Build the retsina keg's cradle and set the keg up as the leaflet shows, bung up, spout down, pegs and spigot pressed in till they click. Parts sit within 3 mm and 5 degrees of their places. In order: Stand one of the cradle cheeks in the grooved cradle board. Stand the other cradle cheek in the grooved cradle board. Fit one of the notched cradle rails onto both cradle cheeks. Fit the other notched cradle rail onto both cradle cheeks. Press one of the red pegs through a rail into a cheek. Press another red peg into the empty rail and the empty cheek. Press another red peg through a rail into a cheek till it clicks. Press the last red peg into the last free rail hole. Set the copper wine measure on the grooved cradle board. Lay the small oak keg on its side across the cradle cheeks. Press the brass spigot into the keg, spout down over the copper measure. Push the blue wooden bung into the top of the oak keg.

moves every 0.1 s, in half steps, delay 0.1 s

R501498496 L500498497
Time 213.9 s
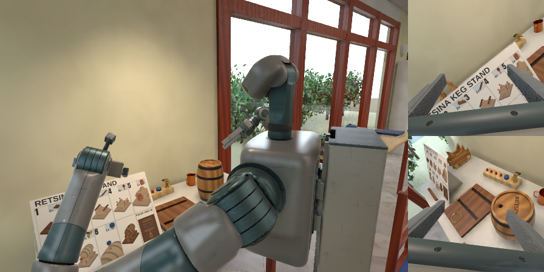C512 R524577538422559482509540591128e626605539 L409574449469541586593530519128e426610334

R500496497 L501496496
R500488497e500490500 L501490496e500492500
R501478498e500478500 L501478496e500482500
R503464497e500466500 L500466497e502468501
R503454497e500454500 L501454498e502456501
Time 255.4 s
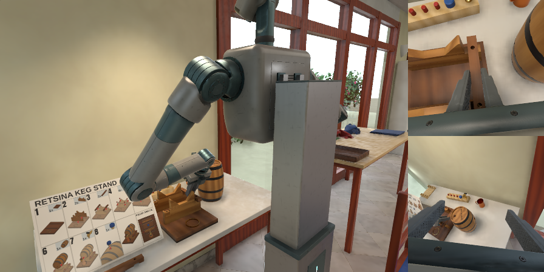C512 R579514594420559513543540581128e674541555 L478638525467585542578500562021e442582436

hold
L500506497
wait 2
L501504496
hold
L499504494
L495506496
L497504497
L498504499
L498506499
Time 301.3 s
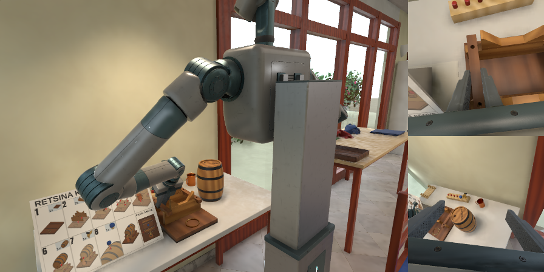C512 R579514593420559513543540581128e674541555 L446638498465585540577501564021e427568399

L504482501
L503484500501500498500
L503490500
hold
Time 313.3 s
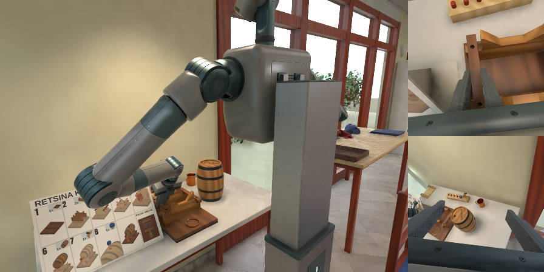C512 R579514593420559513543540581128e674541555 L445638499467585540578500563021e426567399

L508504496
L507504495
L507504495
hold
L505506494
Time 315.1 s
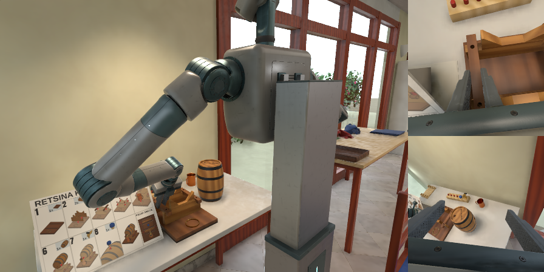C512 R579514593420559513543540581128e674541555 L445638498468586541578499563021e426566397

L492506501
L492506501
L494506501
L496506502
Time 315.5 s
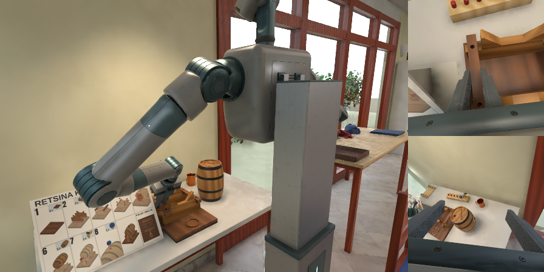C512 R579514593420559513543540581128e674541555 L445638498468586541578499563021e426566398

L499506502
L500504500
L504504498
L507506498
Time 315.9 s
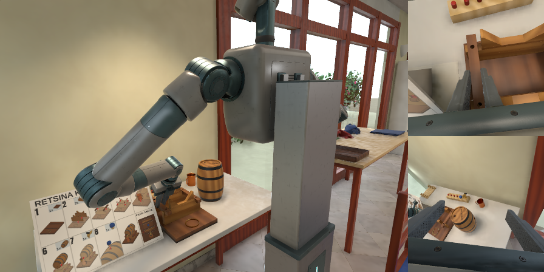C512 R579514593420559513543540581128e674541555 L445638499467585540578500563021e426566399

hold
L507504495
hold
L504504498
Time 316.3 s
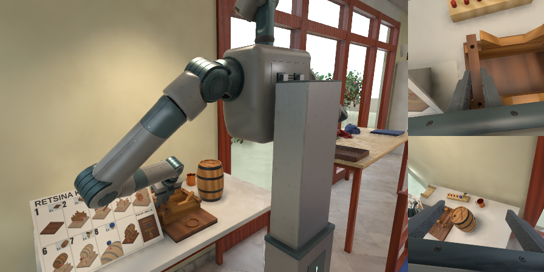C512 R579514593420559513543540581128e674541555 L445638498467586540577500563021e426567399

L501504498
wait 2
L500504497
hold
L503506497
L501504498498502499500
L503504497498506499500
L503506497498504499500
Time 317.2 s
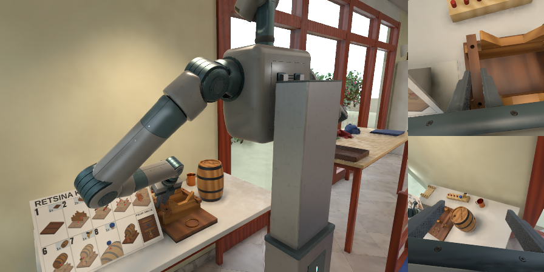C512 R579514593420559513543540581128e674541555 L445638498467586540577500563021e426567398

L501506496500500500500
hold
L501504496
L501504496500496500500
hold
L503506497500498500500
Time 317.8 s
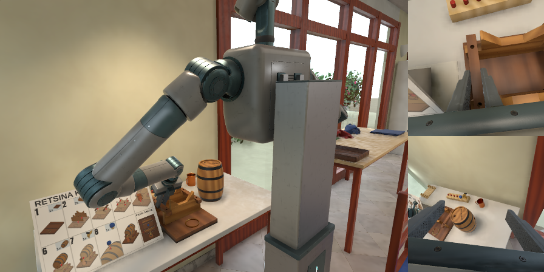C512 R579514594420559513543540581128e674541555 L445638498467586540578500563021e426567398

L503506497500504500500
L503504497
hold
hold
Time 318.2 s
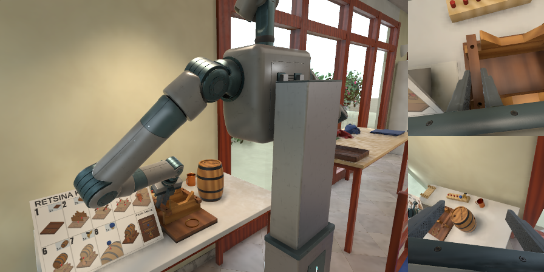C512 R579514593420559513543540581128e674541555 L445638498467585540578500563021e426567398

L503506497498500499500
L504506495
L502504494
hold
L502506494498496499500
L501506493
L501506493498498499500
L501506493498502499500
hold
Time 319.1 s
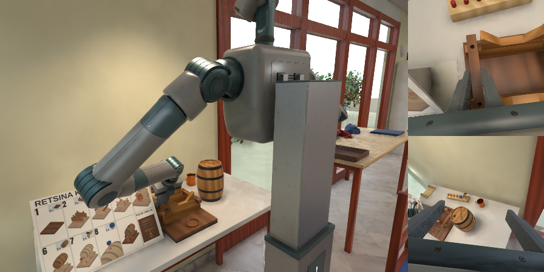C512 R579514593420559513543540581128e674541555 L445638498467586540578500563021e426567398

L501506496498504499500
L498506496
L498506496498502499500
L500506497498500499500
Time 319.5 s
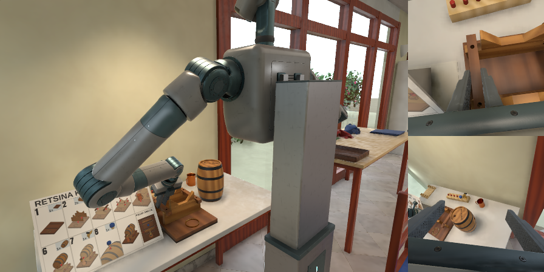C512 R579514593420559513543540581128e674541555 L445638498468586541578500562021e426566398

hold
L501506498498496499500
L500504500498494499500
L501506498498496499500
L501506498500502500500
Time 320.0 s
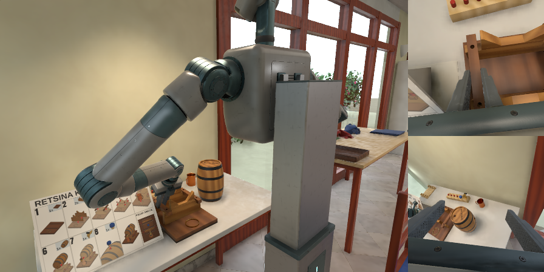C512 R579514593420559513543540581128e674541555 L445638498467586540578500563021e426567399

L503504497500504500500
hold
L503504497500504500500
L504506495
L502506494
L501504493
hold
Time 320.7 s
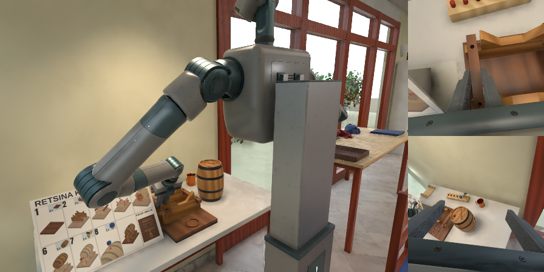C512 R579514593420559513543540581128e674541555 L446638498468586540578500562021e426567398

L499506494
hold
L499506494
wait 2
L499494494498500499500
L499484494498498499500
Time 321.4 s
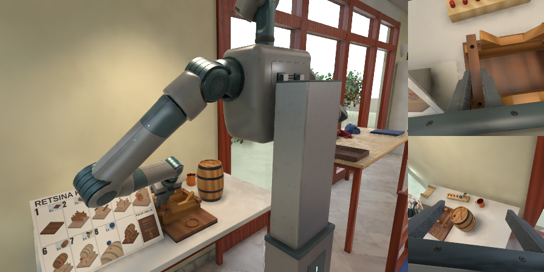C512 R579514594420559513543540581128e674541555 L446638498468586541579500562021e426566398

L499482494
L498484496500498500500
hold
hold
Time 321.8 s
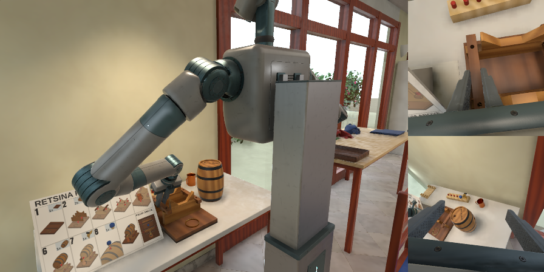C512 R579514594420559513543540581128e674541555 L445637498468586540578500563021e425566398

L500498497
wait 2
L500498497
L500494497
L498494499502498501500
L497492500505498504500
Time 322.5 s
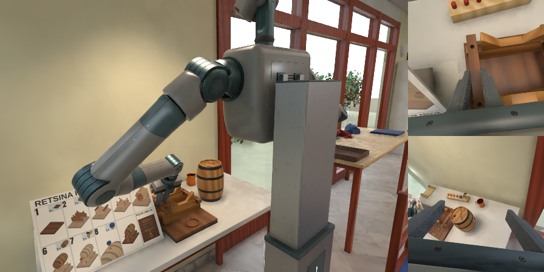C512 R579514594420559513543540581128e674541555 L445636498468586540578500563021e425565398

L497498500506500505500
L498502499506500505500
L501508498
L501510498
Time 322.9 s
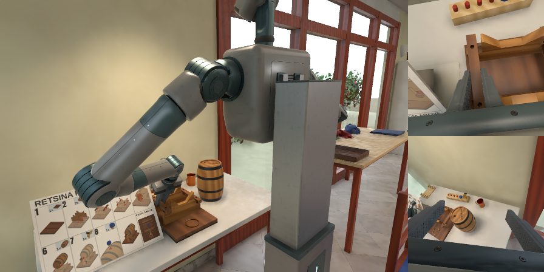C512 R579514593420559513543540581128e674541555 L445636498466584542578500563021e426566397

L501512498
L501514498
L500516497
L500520497
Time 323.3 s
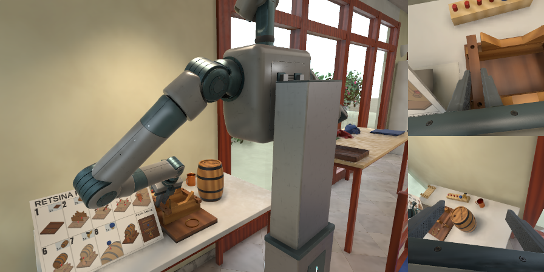C512 R579514593420559513543540581128e674541555 L445637498466584542578500563021e426566397

L500500497
hold
hold
hold
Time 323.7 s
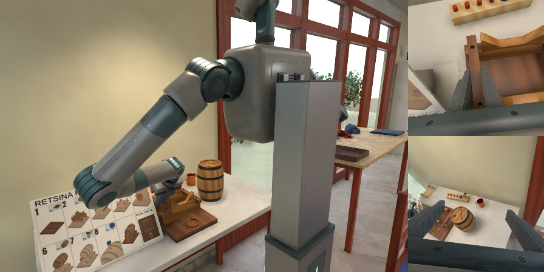C512 R579514594420559513543540581128e674541555 L445637498465583543578500563021e426566397

hold
hold
hold
hold
L500502497
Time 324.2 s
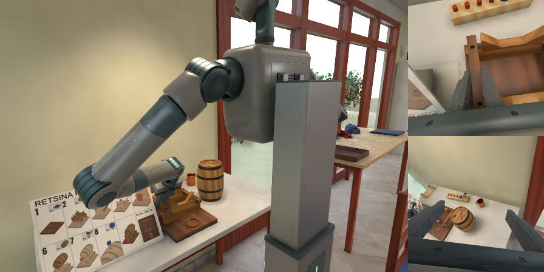C512 R579514593420559513543540581128e674541555 L445637498465584543578500563021e426566397

L501504498
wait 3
L500506497
L501506498
hold
L503504497
L501504496
L498504496
hold
L498506499
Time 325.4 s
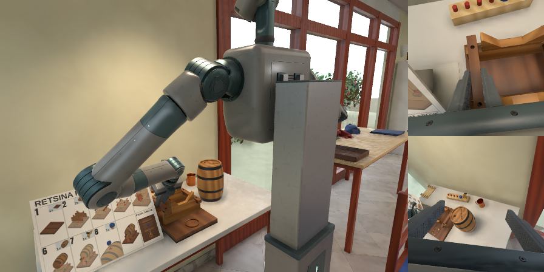C512 R579514594420559513543540581128e674541555 L445637498465583543578500563021e426566397

L500506500
L500504500
hold
hold
L503506500
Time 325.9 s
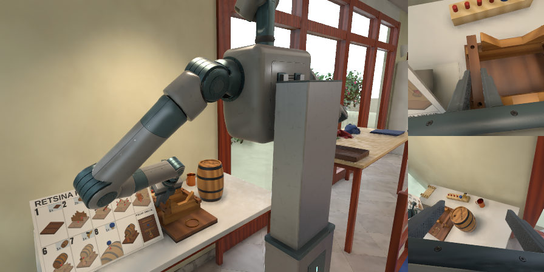C512 R579514593420559513543540581128e674541555 L445637498465584543578500563021e426567397

hold
L504504498
L505504497
L500500497
L498500499
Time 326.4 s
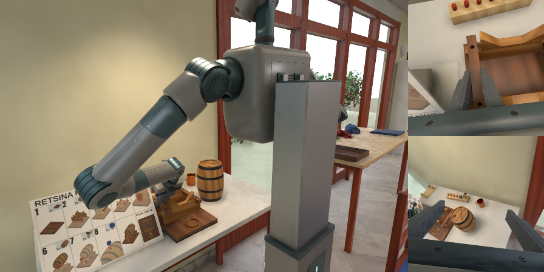C512 R579514594420559513543540581128e674541555 L446638498466584542578500563021e427567397

L498504499500500500500
L498506499498498499500
L500510497
L500510497
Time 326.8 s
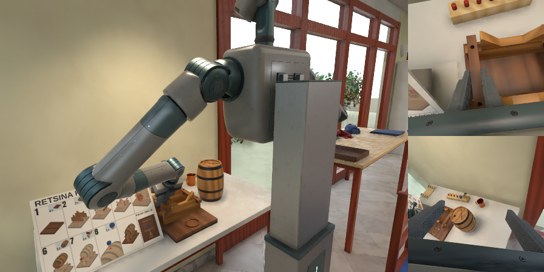C512 R579514593420559513543540581128e674541555 L445638498466584542578500563021e427567397

L501512496498500499500
L500514497
L500514497497500497500
L499512494
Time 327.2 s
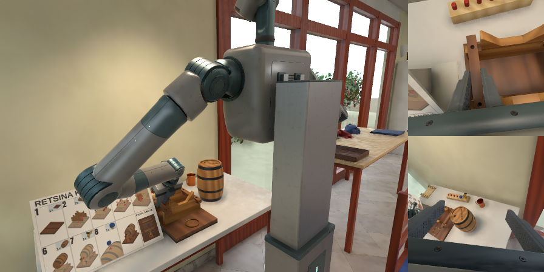C512 R579514593420559513543540581128e674541555 L445638498466584542578500563021e427567397

L499510494
L499508494
hold
L500500497500500500500
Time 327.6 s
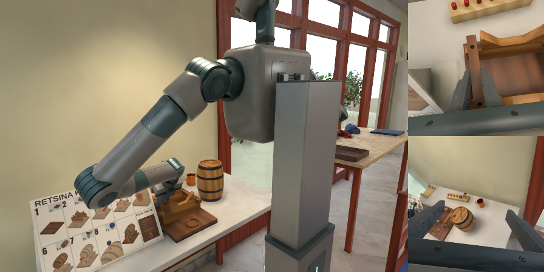C512 R579514594420559513543540581128e674541555 L445638498466584542578500563021e427567397

hold
hold
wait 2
L500488497
L500478497
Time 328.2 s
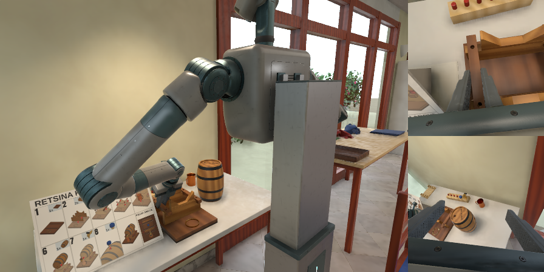C512 R579514593420559513543540581128e674541555 L445638498466584542578500563021e427567397

L498476499
hold
hold
hold
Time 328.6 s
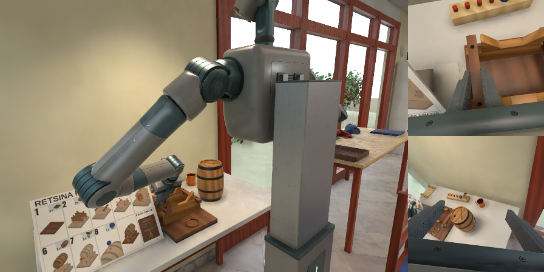C512 R579514593420559513543540581128e674541555 L445635498466584542578500563021e426566398

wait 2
L503500497
L503502497502500501500
L503504497
L500508497
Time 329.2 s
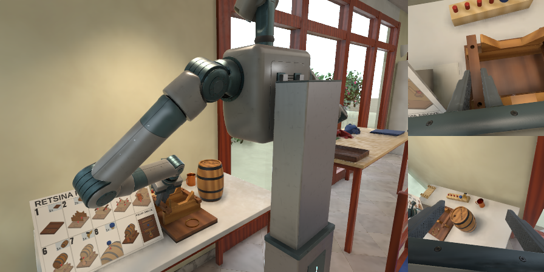C512 R579514593420559513543540581128e674541555 L445636498466584542578500563021e426566398

L500510497
L500512497
L500512497
L500510497
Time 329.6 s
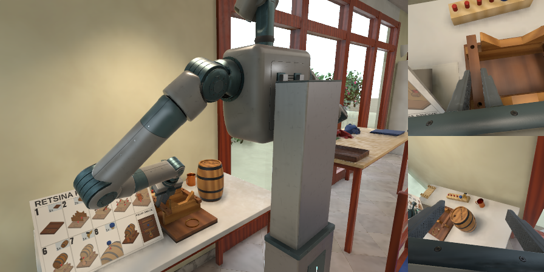C512 R579514593420559513543540581128e674541555 L445637498466584542578500563021e426567397

hold
hold
L500502497
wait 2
L501500498500500500515
